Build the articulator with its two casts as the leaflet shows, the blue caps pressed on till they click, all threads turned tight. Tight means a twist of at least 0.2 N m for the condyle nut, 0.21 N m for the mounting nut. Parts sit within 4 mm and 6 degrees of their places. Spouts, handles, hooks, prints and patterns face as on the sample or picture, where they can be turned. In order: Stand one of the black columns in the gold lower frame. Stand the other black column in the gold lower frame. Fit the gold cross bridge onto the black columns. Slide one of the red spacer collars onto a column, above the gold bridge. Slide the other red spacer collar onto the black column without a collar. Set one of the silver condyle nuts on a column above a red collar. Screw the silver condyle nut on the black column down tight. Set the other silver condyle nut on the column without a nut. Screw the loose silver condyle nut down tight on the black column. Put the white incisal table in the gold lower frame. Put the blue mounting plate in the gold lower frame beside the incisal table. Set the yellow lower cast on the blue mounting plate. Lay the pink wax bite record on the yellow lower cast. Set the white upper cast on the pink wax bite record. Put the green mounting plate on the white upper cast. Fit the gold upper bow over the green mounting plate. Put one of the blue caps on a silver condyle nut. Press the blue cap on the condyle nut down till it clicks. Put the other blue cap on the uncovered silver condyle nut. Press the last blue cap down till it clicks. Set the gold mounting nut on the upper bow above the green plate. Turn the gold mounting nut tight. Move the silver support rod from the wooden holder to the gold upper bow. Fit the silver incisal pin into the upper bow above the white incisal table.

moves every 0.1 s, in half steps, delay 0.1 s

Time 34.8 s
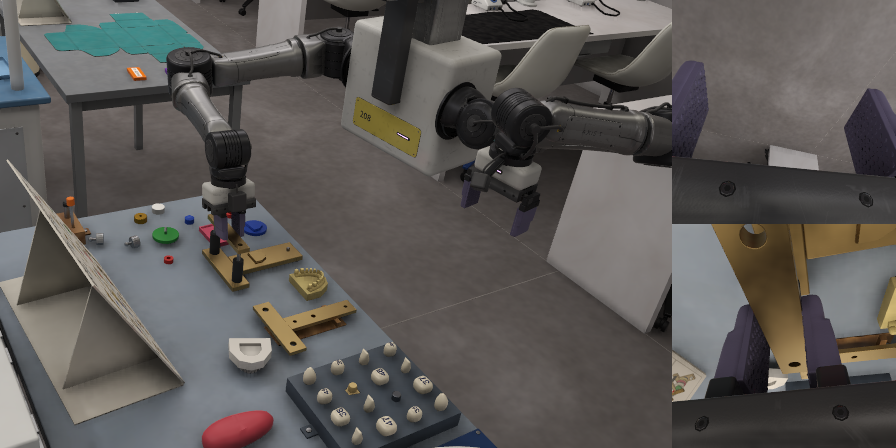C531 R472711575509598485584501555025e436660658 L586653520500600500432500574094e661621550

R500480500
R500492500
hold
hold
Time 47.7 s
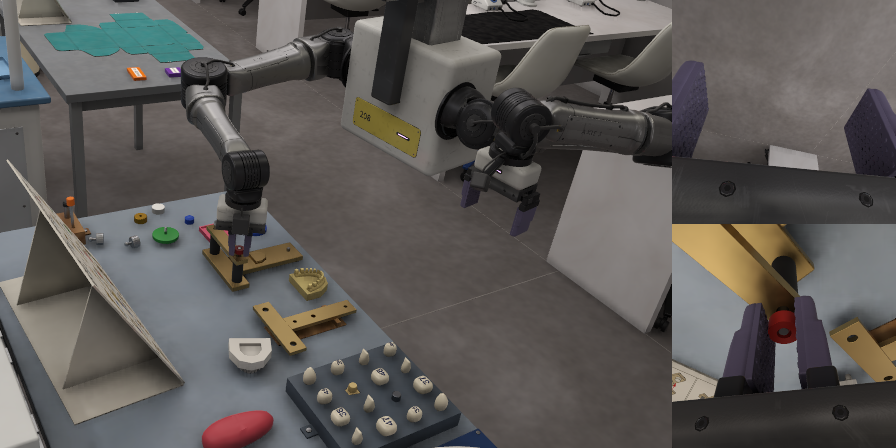C531 R478715566500600499600500505018e447659641 L586653520500600500432500574094e661621550

hold
hold
hold
R500504500
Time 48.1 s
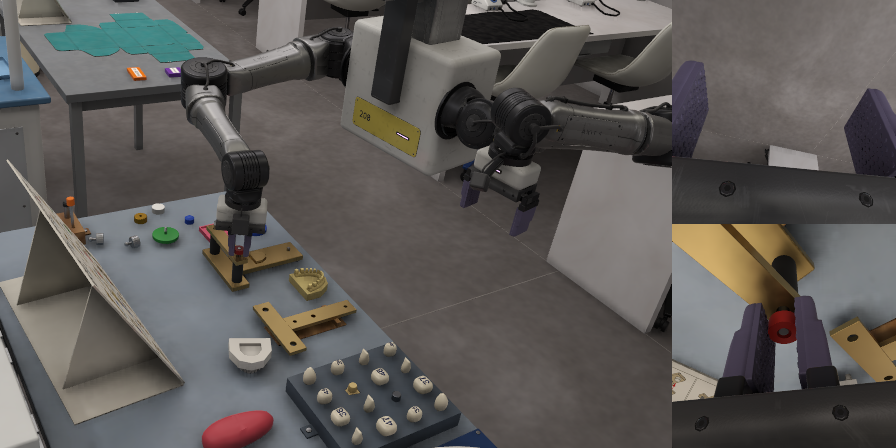C531 R478715566500600500600500505018e447659641 L586653520500600500432500574094e661621550

R502470498
R500454498
R500458500
R500474500
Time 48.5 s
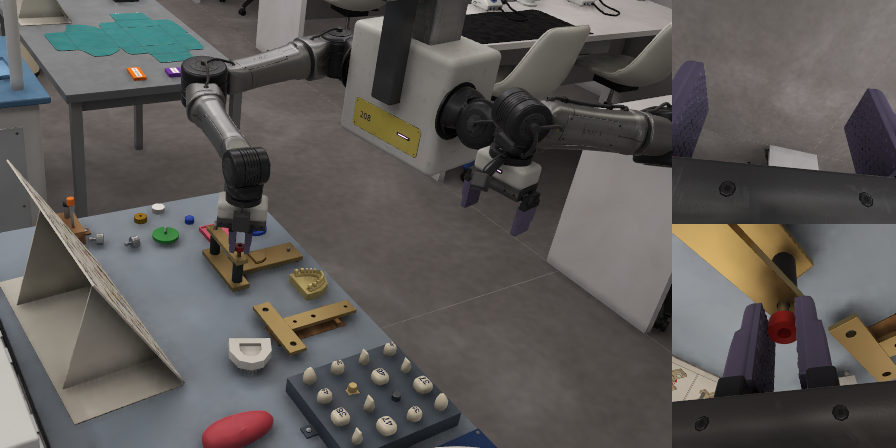C531 R478712566499600499600501505018e447658641 L586653520500600500432500573094e661621550

hold
hold
hold
R500510500
R500520500498500498500
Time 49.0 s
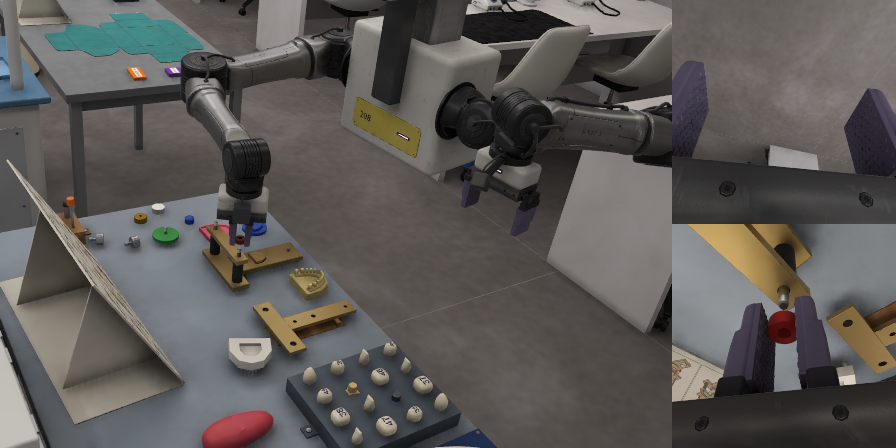C531 R478708566500600499600500505018e447656641 L586653520500600500432500574094e661621550

R500526500
R498524500
R500520500
R500518500
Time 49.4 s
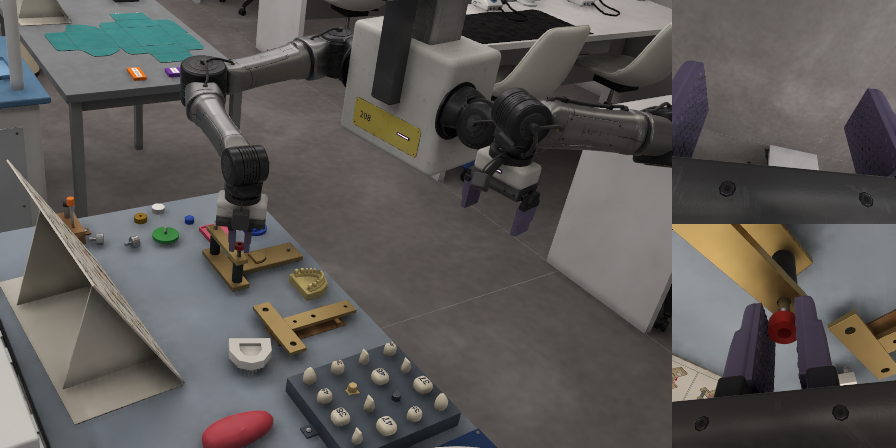C531 R478713566500600499600500505018e447658642 L586653520500600500432500574094e661621550

R500512500
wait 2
R500512500
R500520500
R500522500
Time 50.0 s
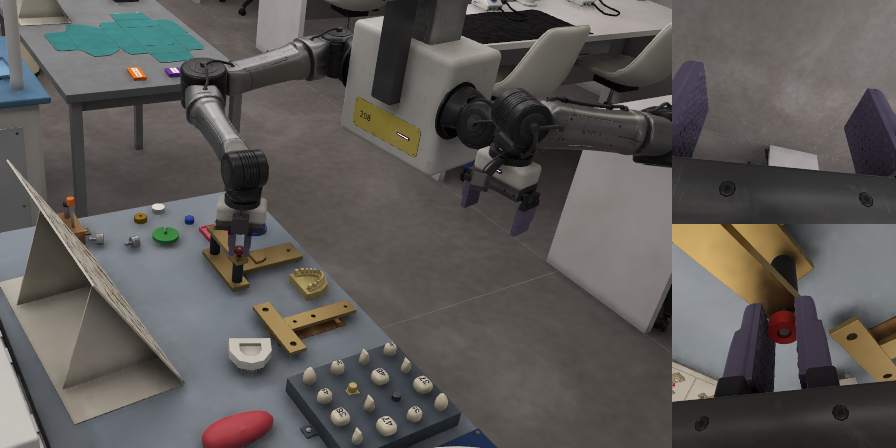C531 R478715566500600499600500505018e447660642 L586653520500600500432500574094e661621550

hold
hold
R500514500
R500508500
R500506500
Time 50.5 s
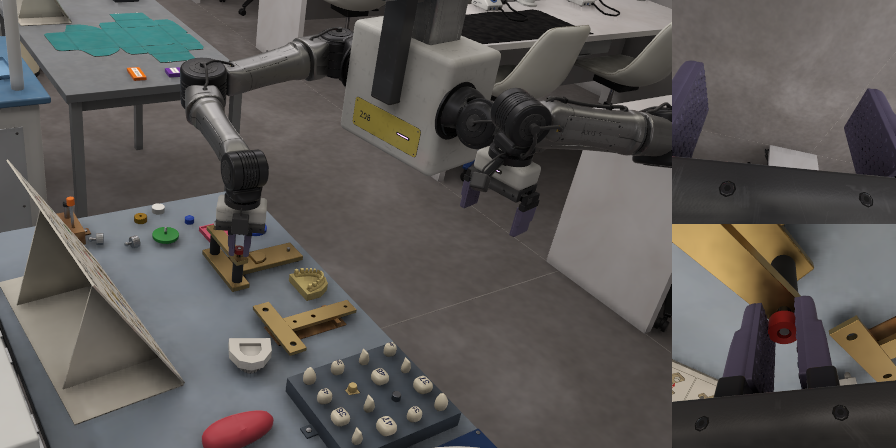C531 R478715566500600499600500505018e447660642 L586653520500600500432500574094e661621550

R500508498
R500514498
R500520498
R500522498
hold
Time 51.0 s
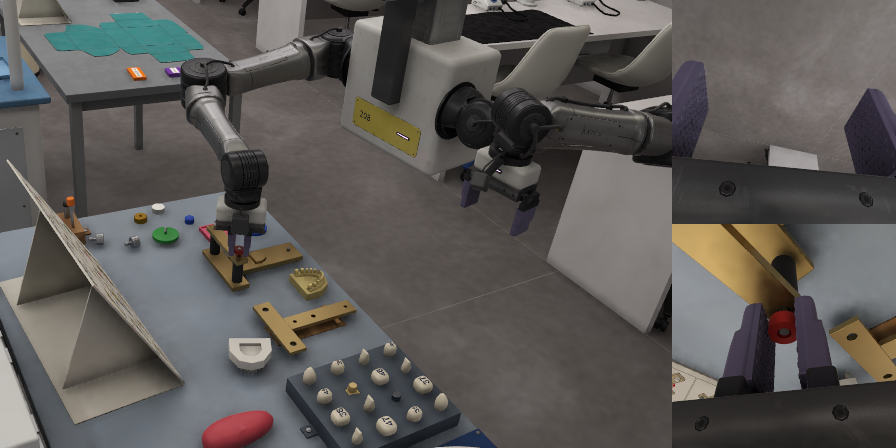C531 R478715566501600499600500505018e447660642 L586653520500600500432500574094e661621550

hold
R500504500
R500486500
R500466498
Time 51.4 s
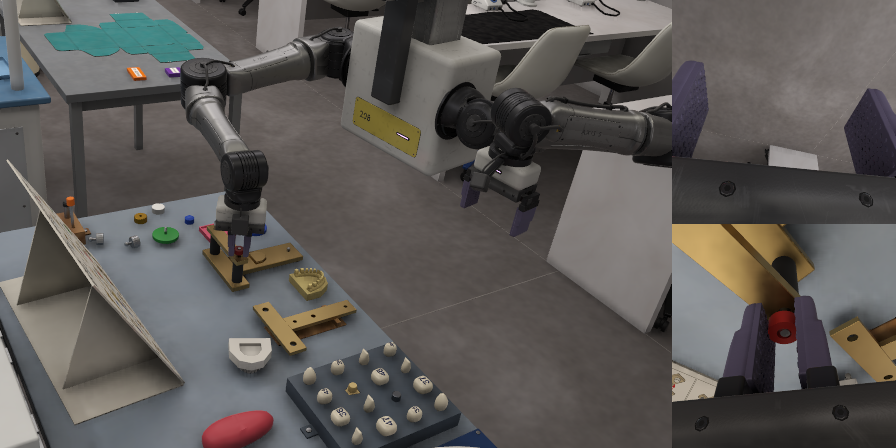C531 R478715566500600499600500505018e447660642 L586653520500600500432500574094e661621550

R500458498
R500472500
hold
R500500500
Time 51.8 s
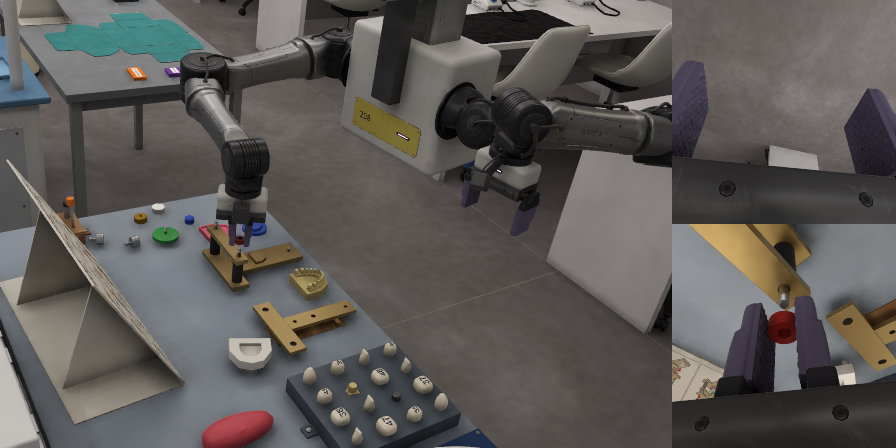C531 R478708566500600498600500505018e447656642 L586653520500600500432500573094e661621550

hold
hold
R500510502
R502520502
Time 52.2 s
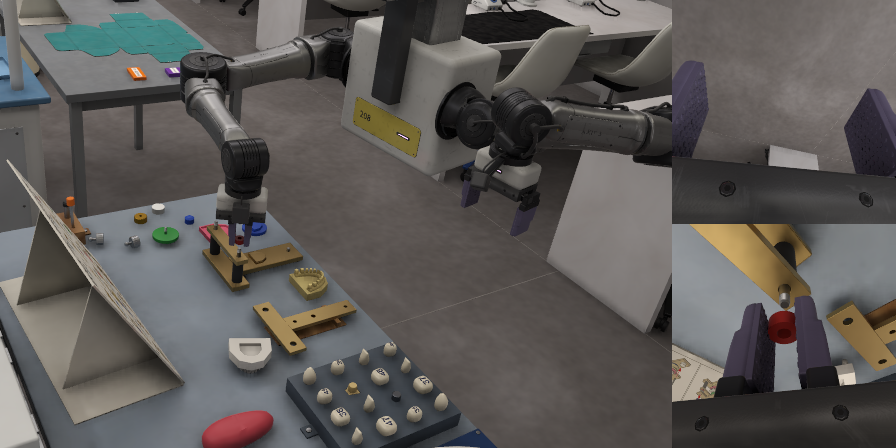C531 R478708566500600498600500505018e447656642 L586653520500600500432500574094e661621550

R500524502
R500522500
R500522500
R500518500
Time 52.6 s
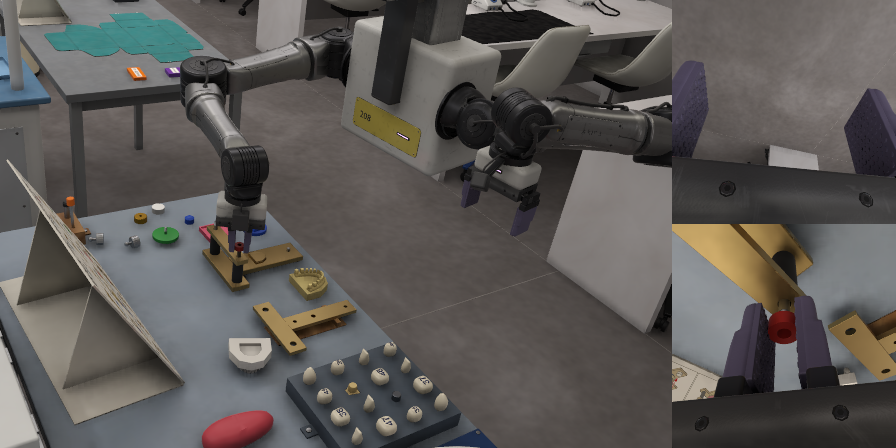C531 R478713566500600499600500505018e447659642 L586653520500600500432500574094e661621550

R500512500
hold
hold
hold
R500508500
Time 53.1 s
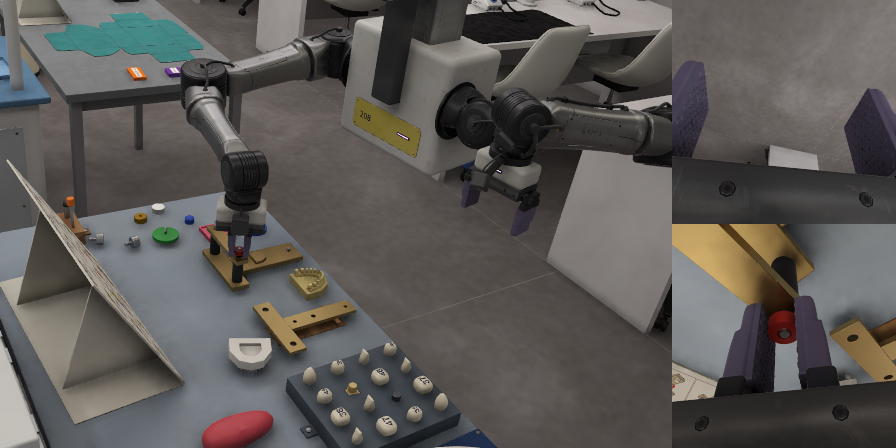C531 R478715566500600498600500505018e447660642 L586653520500600500432500574094e661621550

R500514500
R500514500
hold
hold
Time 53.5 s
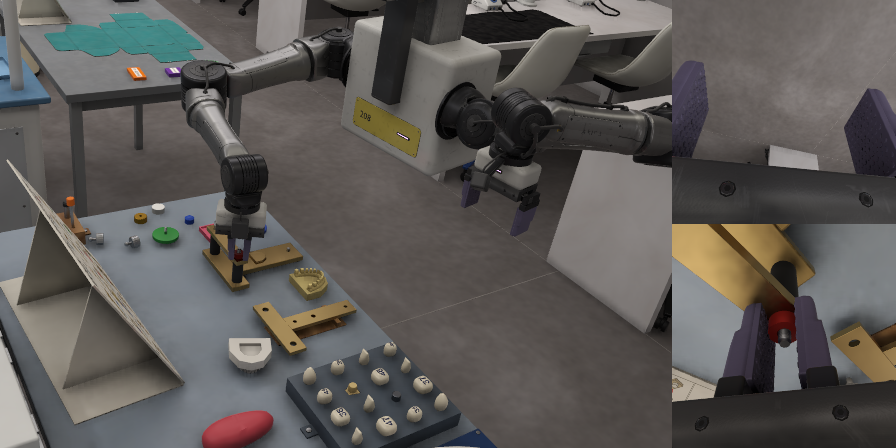C531 R478717566500600498600500505018e447661642 L586653520500600500432500574094e661621550

R500500500500500500512
hold
hold
hold
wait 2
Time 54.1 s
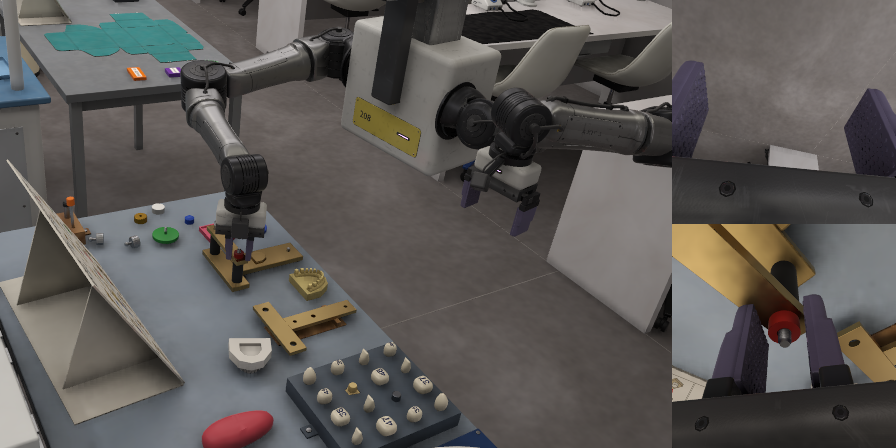C531 R478717566500600498600500505030e447661642 L586653520500600500432500574094e661621550

R500498500500500500510
R500480506
R498462516500502500500
R491458546500506500500
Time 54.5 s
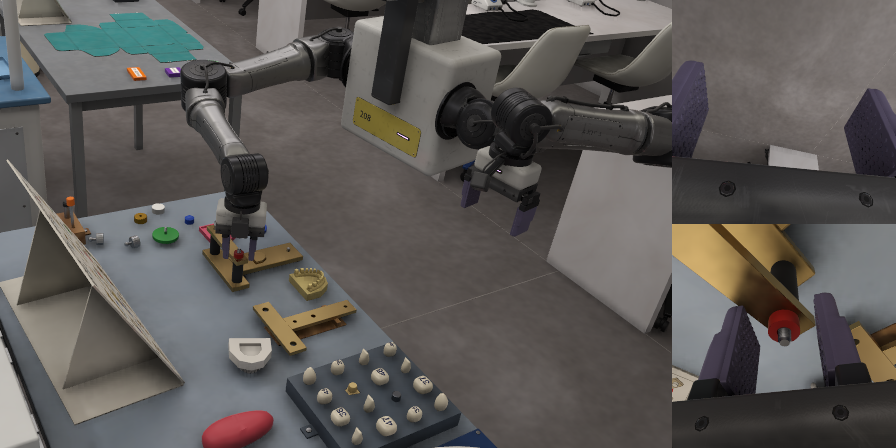C531 R478716566500600498600500505040e447660642 L586653520500600500432500574094e661621550

R484470578500510500500
R480484603502510500500
R481494610502510500500e448488591
R481502612502512500500e454490593
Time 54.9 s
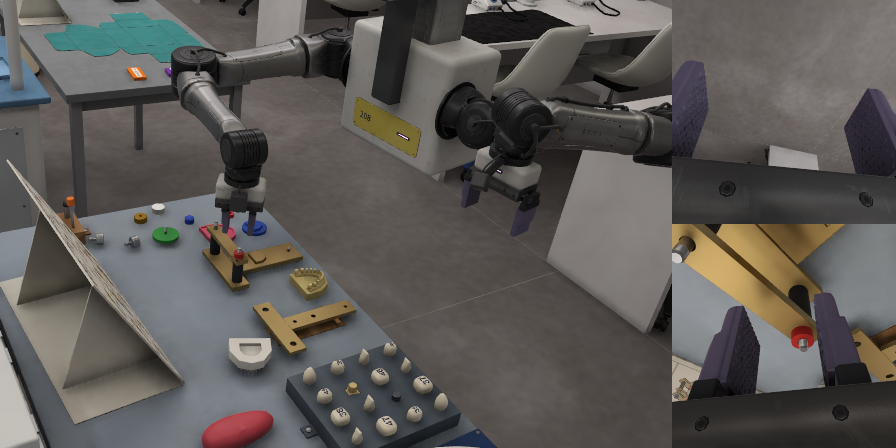C531 R476709580500600498600500499040e439656654 L586653520500600500432500574094e661621550

R479508613502512500500
R479514613502512498500
R481520612502510498500
R481526610502510500500
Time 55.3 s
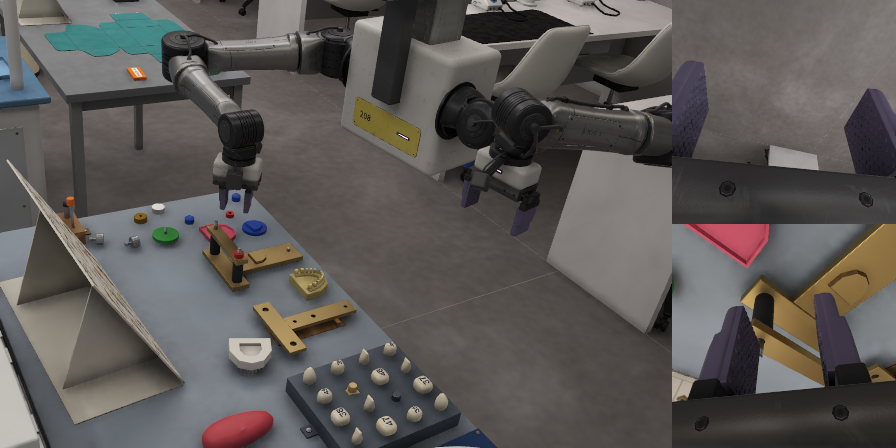C531 R472710603500600499600500491040e430656674 L586653520500600500432500574094e661621550

R481532607502510500500
R482544600502512500500
R484552590502512500500
R490554564502508500500
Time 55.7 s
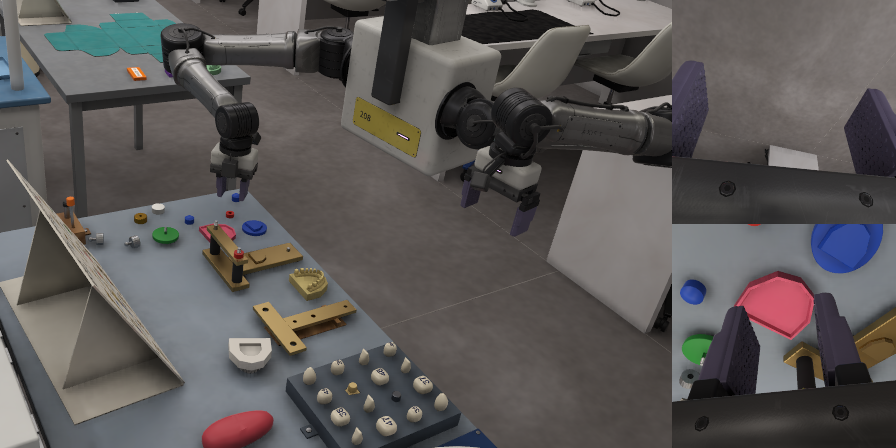C531 R468717625500600499599500483040e426659695 L586653520500600500432500574094e661621550

R495548534500506500500e503516532
R498530512
hold
hold
